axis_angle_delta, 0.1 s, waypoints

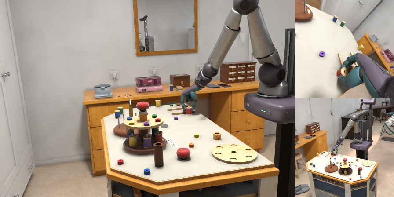R 381 -222 50, -1 0 -100, 71 -70 -1, 23, tips 16 29 124, 23 67 125, 6 67 125, -10 41 63, -21 39 57. Base. Camera 854 1082 432, -18 -96 -23, -98 20 -5

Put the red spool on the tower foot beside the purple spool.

position: 1.2 0.8 2.0; rotation: -0.11 -0.33 -0.94 0.6; gripper: 0.8; thumb: 0.0 0.7 -0.2; index: 0.0 -0.4 -0.1; middle: 0.0 -0.7 -0.2; ring: 0.0 0.0 -0.2; little: 0.1 0.1 -0.2
base: 0.0 0.0 0.0
